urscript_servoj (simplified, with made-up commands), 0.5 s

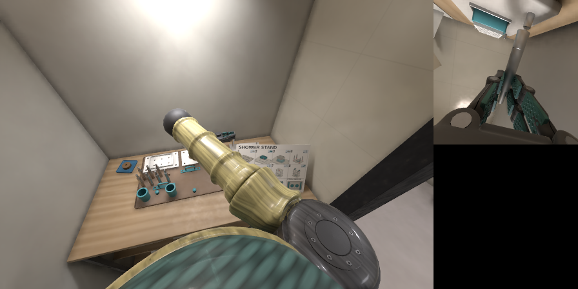R joints 91 -4 -32 70 -57 -72 -33, 736 -637 129, -32 -95 1, 95 -32 0, 18. Torso joints 774. Base. Head -36 43. Camera 118 -49 828, 59 -42 -68, -58 -81 0
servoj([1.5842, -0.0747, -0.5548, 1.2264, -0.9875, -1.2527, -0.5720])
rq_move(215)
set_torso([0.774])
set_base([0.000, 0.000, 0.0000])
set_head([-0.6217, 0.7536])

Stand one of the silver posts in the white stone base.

servoj([1.5583, -0.0662, -0.5526, 1.1966, -0.9830, -1.2586, -0.5731])
rq_move(255)
set_head([-0.6196, 0.7530])
